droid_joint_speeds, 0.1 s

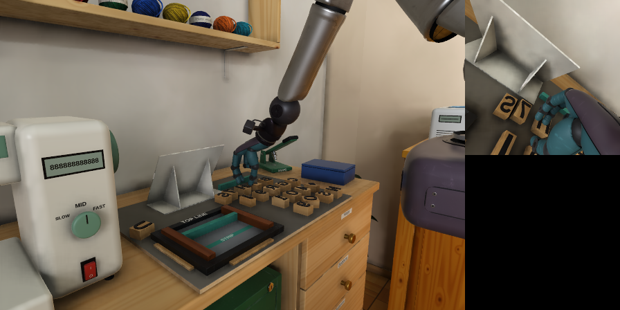R joints 17 47 6 106 -16 -11 5, 590 -69 825, 3 0 -100, 100 -2 3, 25, tips 15 27 124, 24 66 125, 7 67 125, -10 40 66, -21 39 59. Torso joints 685. Base. Camera 63 521 1062, 69 -70 -20, -72 -70 -1

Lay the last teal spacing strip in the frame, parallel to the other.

[0.46, 0.38, 0.49, -0.85, -0.35, 0.67, -0.13, 0.74, 0.000, 0.000, 0.000, 0.000, 0.000, 0.000, 0.000, 0.000, 0.000, 0.000, 0.000, 0.000, 0.000, 0.000, 0.000, 0.000, 0.000, 0.000, 0.00]
